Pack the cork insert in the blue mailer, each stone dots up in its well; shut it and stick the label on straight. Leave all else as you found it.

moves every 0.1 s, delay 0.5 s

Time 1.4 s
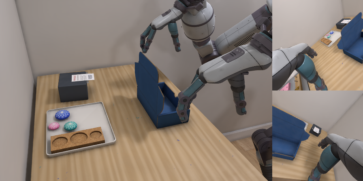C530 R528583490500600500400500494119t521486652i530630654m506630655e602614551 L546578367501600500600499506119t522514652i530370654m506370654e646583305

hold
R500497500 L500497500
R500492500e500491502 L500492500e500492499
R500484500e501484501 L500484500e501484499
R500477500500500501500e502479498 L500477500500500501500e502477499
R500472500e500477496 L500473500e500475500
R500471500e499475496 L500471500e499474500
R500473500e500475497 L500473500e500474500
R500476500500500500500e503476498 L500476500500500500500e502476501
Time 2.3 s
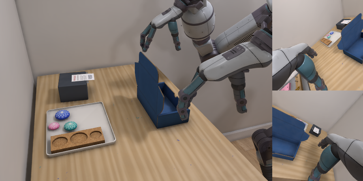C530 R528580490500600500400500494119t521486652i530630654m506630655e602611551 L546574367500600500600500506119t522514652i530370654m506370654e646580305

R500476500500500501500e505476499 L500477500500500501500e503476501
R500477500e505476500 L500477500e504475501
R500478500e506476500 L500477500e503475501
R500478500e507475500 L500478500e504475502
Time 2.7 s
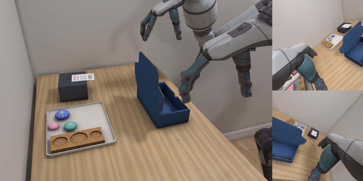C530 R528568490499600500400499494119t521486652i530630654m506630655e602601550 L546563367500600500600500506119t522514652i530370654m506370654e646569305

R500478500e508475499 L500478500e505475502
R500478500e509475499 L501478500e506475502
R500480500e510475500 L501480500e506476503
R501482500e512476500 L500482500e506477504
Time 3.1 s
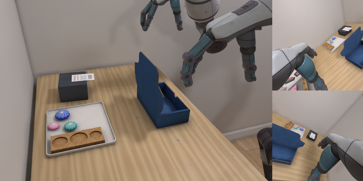C530 R528558490498600500400498494119t521486652i530630654m506630655e603590549 L546552367499600500600501506119t522514652i530370654m506370654e647559305

R501488500e515478499 L500487500e508479504
R500495500500500499500e517483499 L500494500500500499500e509483504
R500504500e512493499 L500503500500500498500
R500505500500500499500
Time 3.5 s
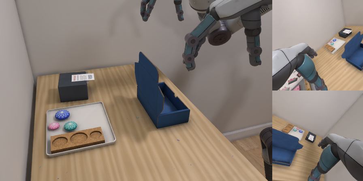C530 R528548490498600500400498494119t521486652i530630654m506630655e607579549 L546543367499600500600501506119t522514652i530370654m506370654e649548307

L499504500
L499495500
R500496500
hold
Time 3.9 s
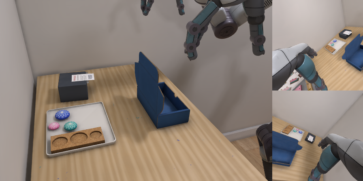C530 R528545490499600500400499494119t521486652i530630654m506630655e613572549 L546540367500600500600500506119t522514652i530370654m506370654e652541308

B507503497
B519508491
B534513483
B546518478
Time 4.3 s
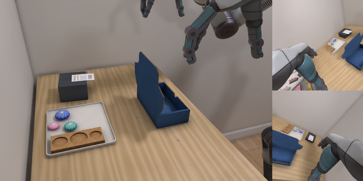C530 R528547490500600500400500494119t521486652i530630654m506630655e613573548 L546541367501600500600499506119t522514652i530370654m506370654e652542308

B553521475
B555521474
B551519476
B542516480
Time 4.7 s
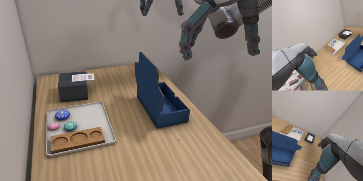C530 R524545491499600500400499496119t521486652i530630654m506630655e608573547 L539540369500600500600500503119t522514652i530370654m506370654e642542306

B529512486
B515506492
hold
hold
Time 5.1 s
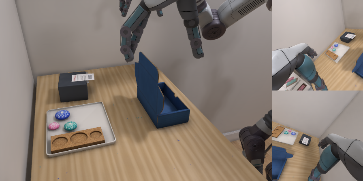C530 R502547494500600500400500504119t521486652i530630654m506630655e593573544 L508542370501600500600499496119t522514652i530370654m506370654e608542301

hold
hold
hold
hold
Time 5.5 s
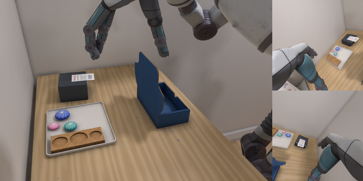C530 R495547496500600500400500507119t521486652i530630654m506630655e587573543 L497542372501600500600499493119t522514652i530370654m506370654e596542300

hold
hold
hold
L500500500
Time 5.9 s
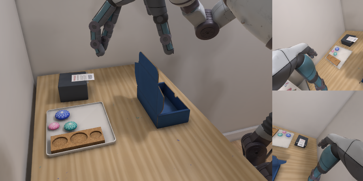C530 R497546496500600500400500506119t521486652i530630654m506630655e588573544 L499541372501600500600499493119t522514652i530370654m506370654e597542300

hold
Li498500500m500512500
Li495500500m500541491
Li493500499m501566465
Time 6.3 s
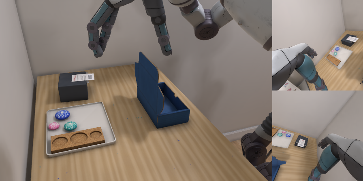C530 R497546496500600500400500506119t521486652i530630654m506630655e587573544 L499541372501600500600499493119t522514652i530370654m506370654e596542300

Li494500499m502560445
Lm499532453
Li497498499m501512471
Li498499500m502503489
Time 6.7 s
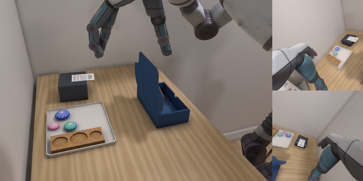C530 R496546496500600500400500506119t521486652i530630654m506630655e587573543 L498541372501600500600499493115t522514652i528371653m506385654e596542300

Lm501502495
hold
hold
R500500500500499500500
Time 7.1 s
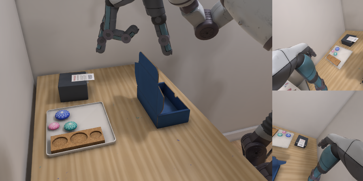C530 R496546496500600500400500506119t521486652i530630654m506630655e587573543 L498541372501600500600499493086t522514652i522371653m507444598e596542300

R501502500501497500500
R503504500502495499500
R505506500503492499500
R506507501503488499500
R508510501504485498500e509502509
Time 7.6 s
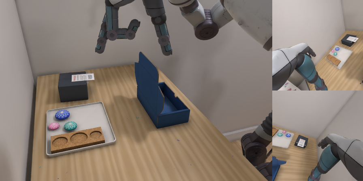C530 R496546496500600500400500506119t521486652i530630654m506630655e587573544 L498541372501600500600499493086t522514652i521370653m508446593e596542300

R509511501505482498500e510503509
R511513501506480499500e512502512
R513514501506477499500e514502515
R514514502506475499500e515501516
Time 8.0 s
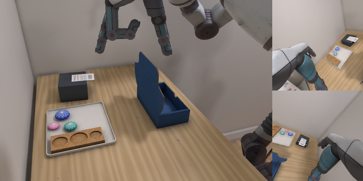C530 R498548496500600503400500497119t521486652i530630654m506630655e589573546 L498541372501600500600499493086t522514652i521370653m508446593e596542300

R515515501505473499500e516500517
R516516501505471500500e517500519
R518516501505470501500e518500520
R519516501504469502500e520499520
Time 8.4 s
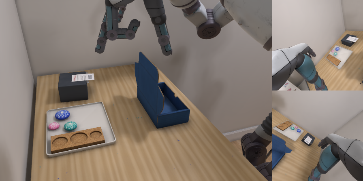C530 R502553497500599512405504470119t521486652i530630654m506630655e594574551 L498541372501600500600499493086t522514652i521370653m508446593e597542300

R519513500503468503500
R520513499502468504500
R500501500500499500500
hold
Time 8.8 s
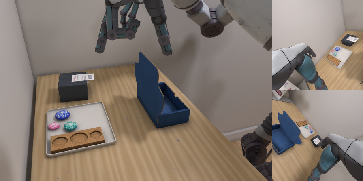C530 R508559497493598520424508435119t521486652i530630654m506630655e601574559 L498541372501600500600499493086t522514652i521370653m508446593e597542300

hold
hold
hold
R500500500
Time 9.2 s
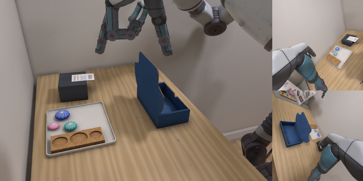C530 R511562497488597521437509423119t521486652i530630654m506630654e604573562 L499541372501600500600499493086t522514652i521370653m508446593e597542300

hold
hold
hold
hold
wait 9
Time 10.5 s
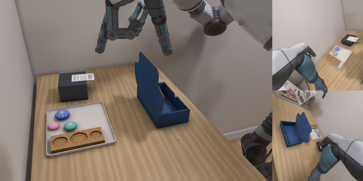C530 R511562497488597521437509422119t521486652i530630654m506630654e604573562 L499541372501600500600499493086t522514652i521370653m508446593e596542300

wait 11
Re500508489
Re499516476
Re499520469
R500499499e498519468
Re498517467
Re497516466
Re497514466
Re498510475
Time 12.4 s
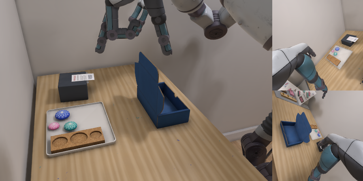C530 R511562497488597520438508422119t521486652i530630654m506630654e603579554 L498541372501600500600499493086t522514652i521370653m508446593e596542300

hold
hold
hold
hold
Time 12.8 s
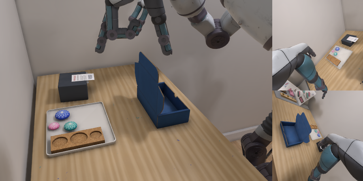C530 R511562497488597520438508422119t521486652i530630654m506630654e603586540 L498541372501600500600499493086t522514652i521370653m508446593e596542300

hold
L500500500
Ri499500500m500497500
Ri497500500m500476497
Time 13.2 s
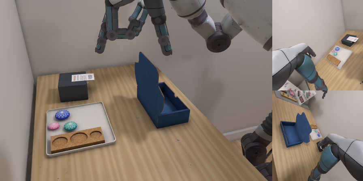C530 R511562497488597520437509422119t521486652i530630654m506630654e602587537 L498541372501600500600499493086t522514652i521370653m508446593e596542300

Ri494500499m501443479
Ri493500499m502432450
Rm502451445
Rm502480460
hold
Rm500499495
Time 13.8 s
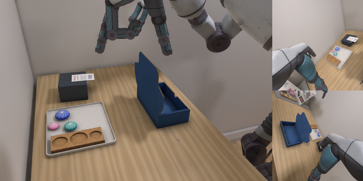C530 R511562497488597521437509422116t521486652i528629654m506616653e602587537 L498541372501600500600499493086t522514652i521370653m508446593e596542300

hold
Rm500500499
L498504501500499500500t500498501i500509502
L492514505500497500500t500494501i500512502
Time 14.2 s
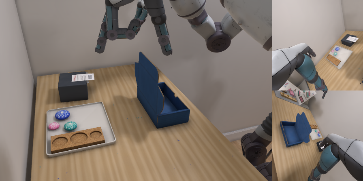C530 R511562497488597521437509422085t521486652i522629653m508555596e602587537 L498541372501600500600499493086t522514652i521370653m508446593e596542300

L484528511500494500500t500491501i500514501
L476542517500491500500t500489501i500512500
L471551520500488500500t500489501i500511500
L468557522500487501500i500511499
L467558522499487501500t499496498i500511493
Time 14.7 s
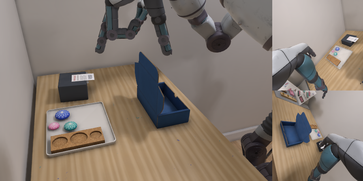C530 R511562497488597521437509422085t521486652i522629653m508555593e602587537 L498542372501600500600499494082t522513652i521375654m508446593e596543301

L467559522499487501500t500494499i502510487
L467559523499486501500t500491500i503509484
L467560523499486501500t500491499i503509488e487524540
L468559522500487502500t501490493i502509493e488521539
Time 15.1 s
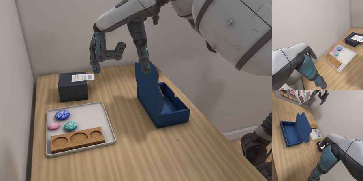C530 R511562497488597521437509423085t521486652i522629653m508555593e602587537 L488560380501600501600499508061t522500654i521391654m508446593e591554312

L472557518500489502500t502488485i501510498e492519535
L480554513499492501500t502489481i500506499e496517529
R500500500 L490543506t501490486i500504500e502512517
L497529502t500491493e505508506
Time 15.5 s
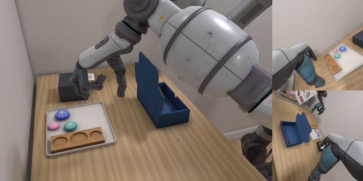C530 R511562497488597521437509423085t521486652i522629653m508555593e602587537 L474585389502600501596498528046t522492653i524406639m508446593e584565329

L500514499t500491498
L501506499t500502502i500503499m500500499
Lt500503500i500501500
Lt500499500
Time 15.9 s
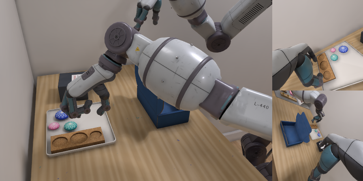C530 R511562497488597521437509423085t521486652i522629653m508555593e602587537 L464608396502600500591499540026t524477637i525416635m508446593e582572341

Lt500495499
Lm500500501
Lt501497499i501503499m500499500
Lt501493497i501507497m500500497
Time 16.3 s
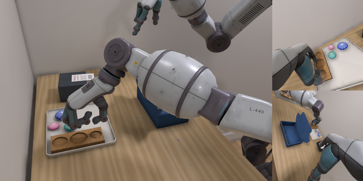C530 R511562497488597521437509422085t521486652i522629653m508555593e602587537 L464613396500600500591500541019t524471634i526418635m508446593e583573342

Lt500499500i500499500m500500501
Lm500500501
Lm500500502
Lt500501500
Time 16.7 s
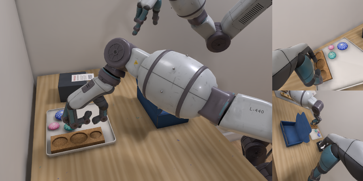C530 R511562497488597521437509422085t521486652i522629653m508555593e602587537 L464614396500600500591500541016t524468634i526418635m508446593e583573342

hold
hold
hold
hold
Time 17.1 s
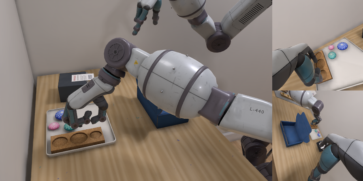C530 R511562497488597521437509422085t521486652i522629653m508555593e602587537 L464613396500600500591500541014t524466633i526418635m508446593e583573342

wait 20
L500508499
L500517498
L501523498
L500522498
L500519498
L501515499
L501508500
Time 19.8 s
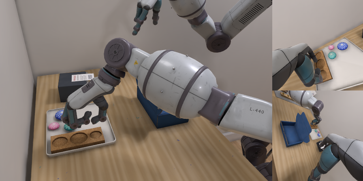C530 R511562497488597521437509422085t521486652i522629653m508555593e602587537 L464616396500600500591500541015t524466633i526417635m508446593e584573342

hold
hold
hold
hold
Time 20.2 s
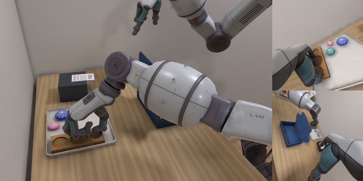C530 R511562497488597521437509422085t521486652i522629653m508555593e602587537 L464624395501600500591500541015t524466633i526417635m508446593e586576343

hold
Lt500500501
hold
hold
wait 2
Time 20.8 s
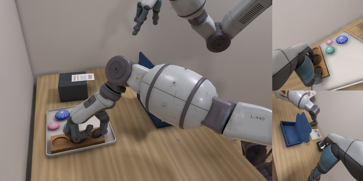C530 R511562497488597521437509422085t521486652i522629653m508555593e602587537 L464625395501600500591500541014t524466633i526417635m508446593e586576343

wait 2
L500502500t500498500i500502500
L499503500t500496500i500505500
hold
L500503500t500497500i501504501
Lt500498500i500504501
Li500504501
Lt500498500i500504501
L500503501500500500500t500497500i501504501
Lt500496500i501504501
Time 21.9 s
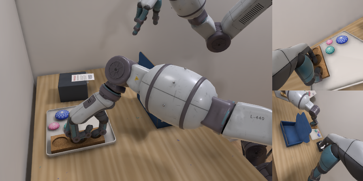C530 R511562497488597521437509422085t521486652i522629653m508555593e602587537 L464625395500600500591500541008t524463633i526422635m508446593e586576343

Lt500496500i500504501
Lt500496500i500504501
Lt500496500i500504501
Lt500496500i500504501
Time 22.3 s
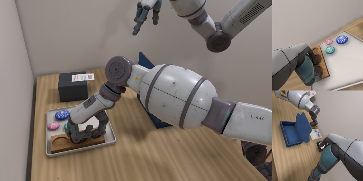C530 R511562497488597521437509422085t521486652i522629653m508555593e602587537 L464625395500600500591500541004t524461634i527427635m508446593e586576343

Lt500499499i500501500
L501503500t501496497i501503498m500500497
L501501500m500501496
L500490500t501494498i501506498
